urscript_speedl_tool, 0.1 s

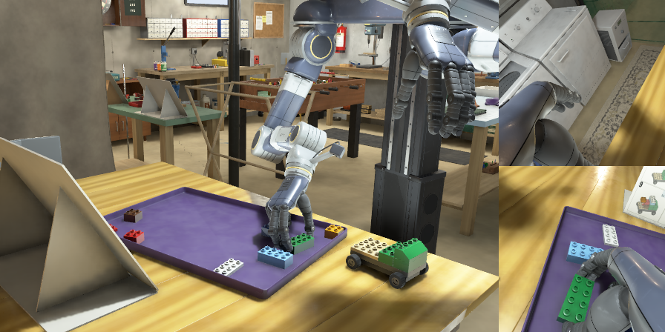R 107 435 957, 22 94 -26, -74 -1 -67, 58, tips 14 10 124, 24 84 125, 7 84 125, -10 40 63, -21 40 57. L 247 127 711, -16 99 -2, -19 -1 98, 96, tips 15 12 123, 21 -106 124, 4 -106 125, -13 -107 122, -28 -104 102. Base. Camera 1426, 0 27 96, 100 -1 0

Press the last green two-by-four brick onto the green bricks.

speedl(in_tool([0.031, 0.001, -0.064, 0.00, 0.00, 0.00]), a=5) # right
rq_move(139) # right
set_thumb([0.000, 0.000, 0.000]) # right
set_index([0.000, 0.000, 0.000]) # right
set_middle([0.000, 0.000, 0.000]) # right
set_ring([0.000, 0.000, 0.000]) # right
set_little([-0.002, -0.001, -0.010]) # right
speedl(in_tool([0.000, 0.000, 0.000, 0.00, 0.00, 0.00]), a=5) # left
rq_move(0) # left
set_thumb([0.000, 0.000, 0.000]) # left
set_index([0.000, 0.000, 0.000]) # left
set_middle([0.000, 0.000, 0.000]) # left
set_ring([0.000, 0.000, 0.000]) # left
set_little([0.000, 0.000, 0.000]) # left
set_base([0.000, 0.000, 0.00])
